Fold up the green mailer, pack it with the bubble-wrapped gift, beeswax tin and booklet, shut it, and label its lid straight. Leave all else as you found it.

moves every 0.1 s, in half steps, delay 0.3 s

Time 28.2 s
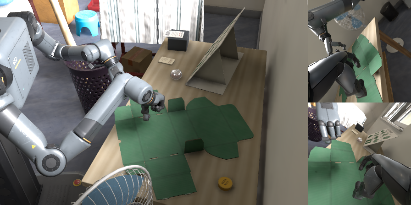C540 R494704472501600501547498588021t517521608i526572609m506544575r487540567e418691405 L467713513539592502470511595026t517482608i527425609m506456575r487460567e371697584

R446504410517512489500 L570496443491474522500
R448508414519514488500e382524478 L566496442493474521500
R452516413521514488500e378522492 L559496434493476521500t500501501
R462538429517512489500e397516503 L548506434493476521500t500502501
R479564461509506494500e431512512 L534524437495480518500
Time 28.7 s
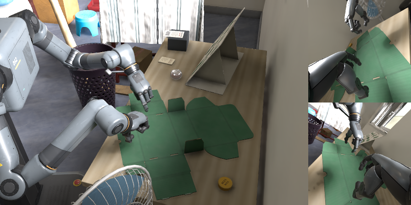C540 R480705446511598515555481581021t517521608i526572609m506544575r487540567e391699390 L486712497517599503446507584044t517495622i527411624m506456575r487460567e398699567

R493560487 L521544455497486511500
R499532501 L510560482
R500506503500502500500 L501564499497498500500
R499498501 L499554504
L499542501
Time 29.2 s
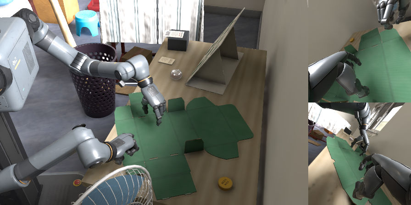C540 R473717434519595524559469575021t517521608i526572609m506544575r487540567e368703391 L495718481500600501432500573046t517496623i527411624m506456575r487460567e411695550

L500534500
L499528501
hold
Lt501498500
hold
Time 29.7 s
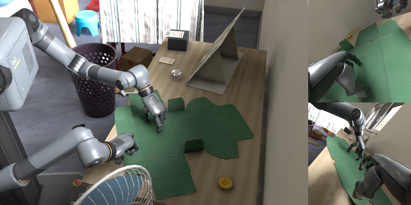C540 R473716435520595524559468574021t517521608i526572609m506544575r487540567e367703392 L496728481501600500432501573048t516498622i527411624m506456575r487460567e409698549

L499528504t501497500
hold
R506502500
R508502500 L500528503500500500500t501497500
R509504497
hold
R506502500
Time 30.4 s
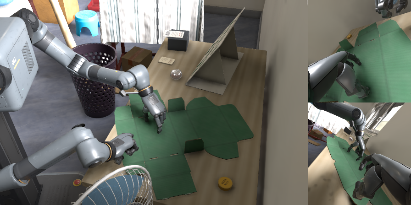C540 R473717435520595524559469574021t517521608i526572609m506544575r487540567e367703392 L495728481500600500432500573047t516497623i527410624m506456575r487460567e409698549

Lt502497500
Lt502496499i500501500
L501528513500506500500
R504502499 L501528524500512500500
L504528533500514500500t500497500i500503500
L504526538500514500500t497499500i500505500
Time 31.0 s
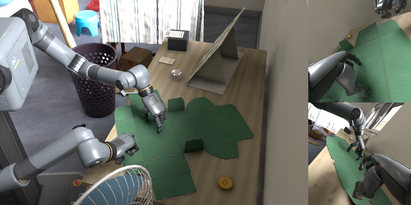C540 R473717435520595524559469574021t517521608i526572609m506544575r487540567e368703392 L495728481500600500432500573047t517497622i527410624m506456575r487460567e409698549

L505526543500516500500t494501501i499506501
R504502504 L506526544500516500500t492505501
L506526544500516500500t491507501i499505501
R506502503 L505526543501516499500t490510501
L504526533t490512500
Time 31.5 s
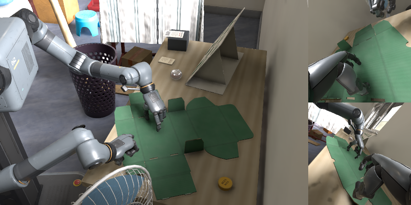C540 R473717434520595525559468574021t517521608i526572609m506544575r487540567e368703391 L495728485500600500441500580041t523490621i528409623m506456575r487460567e410696554

L502528523500504500500t490513500i500504500
L501528516t490514500
R503502500 L501528513i500502500
Lt492513499
R504502501 Li500498500
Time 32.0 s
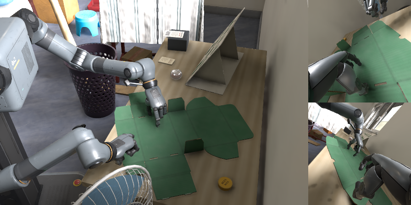C540 R474717434520595525559468574021t517521608i526572609m506544575r487540567e368703392 L496728492500600500450501587038t519489622i527412624m506456575r487460567e411694557

R521504485500502500500 Lt494512499
R549506458500506500500 Lt497508499i500497500
R563508442501510501500 Lt498509499i500497500
R567510437500512500500 Lt499510499i500496500
R553524454501510499500 Li500495500
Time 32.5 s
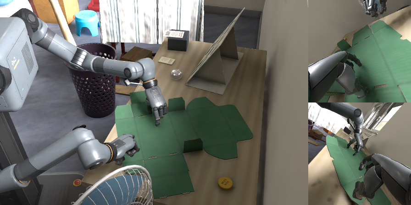C540 R475717433520595524560468574021t517521608i526572609m506544575r487540567e369703391 L496728492500600500450501587043t514495622i527415624m506456575r487460567e410694557

R532546475503506497500 Lt500510500i501495500
R513556496 Li501495500
R504550507501502496500 Lt500510499
R501532510
R500514506 Lt500510499
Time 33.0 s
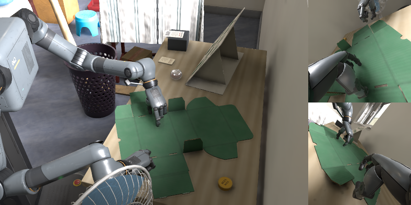C540 R489723419523594525565466568021t517521608i526572609m506544575r487540567e377702390 L497728492501600500450500587045t515495622i527412624m506456575r487460567e411694557

R501504510 Lt501510499i500500499
R500502520
R498498524 Lt501510499i500501500
R500494523t501500500
R500486520 Lt502510500
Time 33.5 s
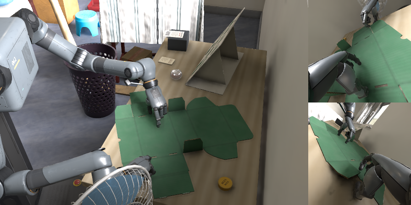C540 R488730420525594525565465567021t517520608i526572609m506544575r487540567e375703392 L497728492501600500450500587047t515496622i528409624m506456575r487460567e411694557

R498478516e501504507 Li500502500
R498470518499500501500 Li500502500
R500462525496500504500 Li500502500
R496462542491500508500 Lt502509499
R492468564490504513500
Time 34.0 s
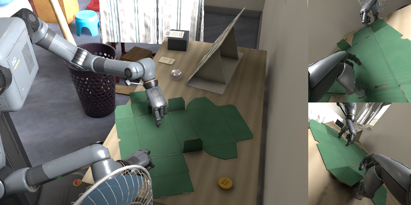C540 R487726425525594525565465567021t517520608i526572609m506544575r487540567e375704394 L497728492501600501451500587047t516497623i528410624m506456575r487460567e411694557

R487486576491506511500
R486508580494508506500 Li500501501
R487528573497508503500 Lt503508499i500502501
R491542562499508501500 Lt503507499
R494548545
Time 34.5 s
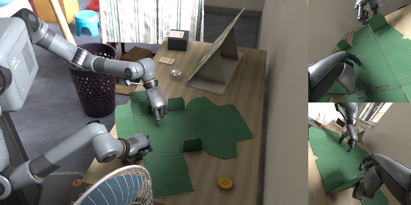C540 R485718438518597518569474568021t517520608i526572609m506544575r487540567e378705395 L497728492501600500451500587048t516498623i527411623m506456575r487460567e411694557

R497550531500502500500t500501500
R500538517
R501518507 Lt503506499
Rt500500501 Lt503505499
Li500503500
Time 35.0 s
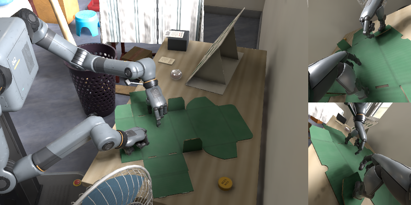C540 R482728453518597516573476564021t517521608i526572609m506544575r487540567e375708403 L497728492501600500451501587048t516498622i528410624m506456575r487460567e411694558

Rt501499502 Lt504503499
Rt502498502
R506488497500494500500e507498496 Lt503504500
R507452485500484500500t503498503e526488475 Li500505500
R509432472499474501500e542478457
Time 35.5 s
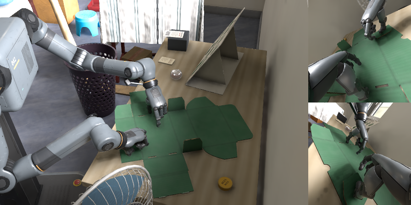C540 R481729453518597515573476564019t516522606i526572609m506544575r487540567e374709403 L497728493501600499451501587048t516498621i528410624m506456575r487460567e410694558

R506438466497468503500t500500501
R506452466494468506500t499501499
R508466468493468507500 Li500505501
R508474468491466506500 Lt501503500
R506474466491466503500 Lt500503500i499506501
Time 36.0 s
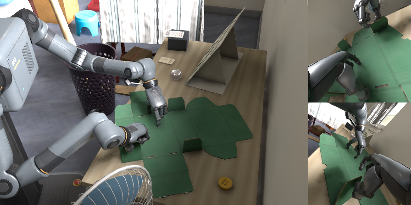C540 R482717448514598517561478576021t518520609i526572609m506544575r487540567e382704396 L497728493501600499451501587049t518498621i528410623m506456575r487460567e410694558

R502482473493470496500
R496496484492474486500
R490506490490478479500
R489510494492480474500 Lt499502500
R487510496492480474500
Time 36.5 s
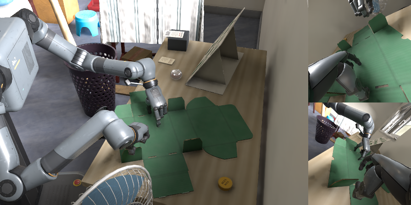C540 R482709438510599512532485594021t517521608i526572609m506544575r487540567e393696387 L497728493501600498451502587049t518498620i527410624m506456575r487460567e410694558

R487510496492480474500
R489512494493480476500 Li499506500
R490512496493480476500
R493508498493486482500
R499504499497494491500 Lt499501501
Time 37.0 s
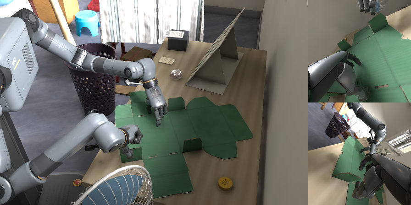C540 R479711436530595509512487599020t517521608i526572609m506544575r487540567e386697384 L497728493501600498450502587049t518498620i527410624m506456575r487460567e410695558

Li499507501
Lt498501501
hold
Lt498500500
Li499506500
R504504504
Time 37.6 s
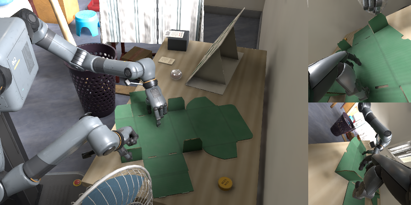C540 R477712435541591509500490600020t517521608i526572609m506544575r487540567e380697383 L497728492501600499450502587048t517498621i527411624m506456575r487460567e410694558

Lt498500500
R503502503 Lt498499500i499507500
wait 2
R501516504 L498498507t499497498i499507495
R500528508500502500500 L499468504t500491492i500510488
R496530510 L501442496499500499500t501487487i499510486
R491526508500502500500e487510513 L500436494497500497500t501488489i500508490
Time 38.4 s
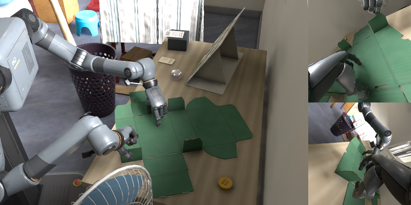C540 R477712436541591509500490600020t517521608i526572609m506544575r487540567e380697383 L497728493501600499450502586048t517497621i528410624m506456575r487460567e410695558

R494516503 L499458496t500494497i500500499
Lt500495499i499506497m500500499r500500498
Lt500497499i500503499m500500501r500501500
Lt501497497i500504497m500500499r500500499
R499500501 L499500501t501489496i499509497m500500497r500500498
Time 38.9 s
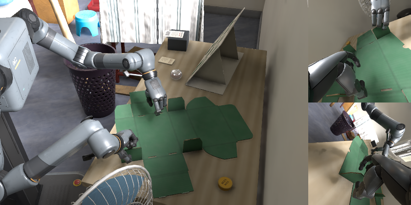C540 R476719438541591509501490599020t517521608i526572609m506544575r487540567e377699385 L497717492501600498450502586026t517483609i527425610m506456575r487460567e412692559

Lt500501499i500501500m500500501r500500501
R497500500 Lt500497500i500504500m500500499r500500499
R496498499 Lt499505501i500495502m500500502r500500502
R496498499
hold
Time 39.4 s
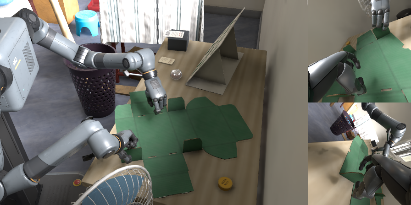C540 R476719438541591508501490600020t517521608i526572609m506544575r487540567e377699385 L497717492501600498450502587014t518475606i526433607m506456573r487460565e412692559

hold
hold
Rt500503500i500498501 L488492528496496496500
Rt500505500i500495501 L477484553489494491500
Ri500495500 L471480562485492490500
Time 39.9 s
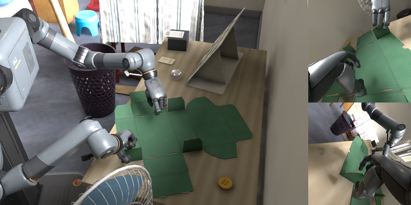C540 R475719437541591508501490599020t517521608i526572609m506544575r487540567e377699385 L497717492501600498450502587021t517480607i526428609m506456575r487460567e412692559

Ri500495500 L471480562486492491500
Rt500502500i500494500 L474482562486494491500
L475482560486494491500e440516527
Rt500502500i500495500 L472484560487494493500e440516522
Rt500503500i500494500 L469486560487494493500
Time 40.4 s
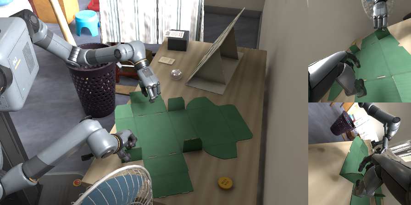C540 R475719438541591508501490600013t517525608i526566609m506544575r487540567e377699385 L491712506510599488445516582021t517480607i526428609m506456575r487460567e401697568

Rt500503500i500494500 L467492557489494491500
Rt500503500i500494500 L465502553490494493500
Rt500504499i500494499 L464516543
Ri500494499 L461528535497498500500
Rt500504500 L461534529
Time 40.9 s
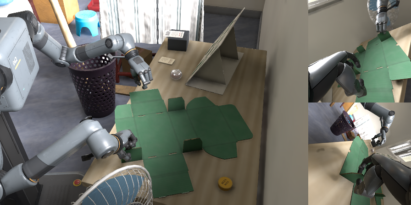C540 R476719437541591508501490599005t518529608i525557609m506544575r487540567e377699385 L483709522519595477443530576021t517480607i526428609m506456575r487460567e384701575

R499500501500502500500t500504500 L466534525500500500500
R493500513500506500500t500504500 L479522512
R487500524500508500500t500502500
R485500528500510500500t501505497i500495497m500500499r500500499 L500502500
R487500529500512500500t502511494i499489493m500500497r500500497
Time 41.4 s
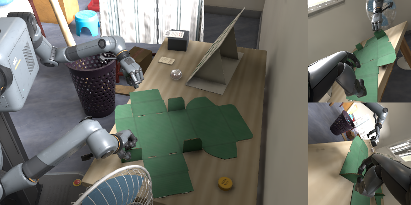C540 R475719438541591508503490599000t517534608i524551609m506544575r487540567e376699385 L473716531520595475442533574021t517480607i526428609m506456575r487460567e368702578

R485500531500512500500t503515491i499485489
R484500529500510500500i499486490m500500497r500500497
R485500528500510500500t503516491i499485489m500500497r500500497
R487500529500510500500m500500497r500500497
R487500529500510500500m500500497r500500497
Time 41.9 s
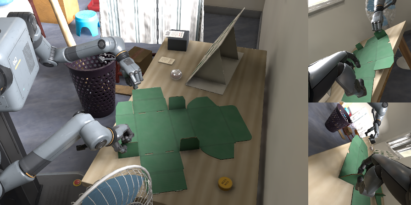C540 R471719445542591504513490599000t517536607i524550608m506544572r487540564e373701388 L473717531520595475442532575021t517480607i526428609m506456575r487460567e367702578

R485500528500510500500m500500497r500500497
R491500517
R497500506500502500500m500500497r500501497
hold
Rm500500497
